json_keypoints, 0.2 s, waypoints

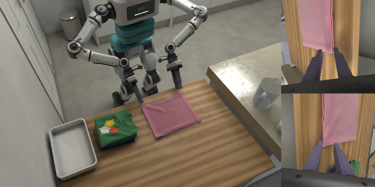R 583 -246 844, 75 3 -66, 65 -18 73, 30. L 603 23 844, 75 -17 -64, -65 -4 -76, 30. Base. Camera 1325 -624 1952, -56 28 -78, 48 88 -2
{"right": {"points": [492.5, -249.6, 923.4, 566.3, -241.1, 826.0, 598.8, -250.2, 862.4]}, "left": {"points": [512.1, 43.0, 920.2, 586.4, 21.9, 825.1, 618.7, 24.0, 862.8]}, "base": [0.0, 0.0, 0.000]}

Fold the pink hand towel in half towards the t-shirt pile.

{"right": {"points": [481.6, -248.5, 938.5, 555.3, -240.1, 841.0, 587.8, -249.2, 877.4]}, "left": {"points": [500.2, 43.9, 935.3, 574.4, 22.9, 840.1, 606.7, 25.0, 877.8]}, "base": [0.2, 0.0, 0.000]}
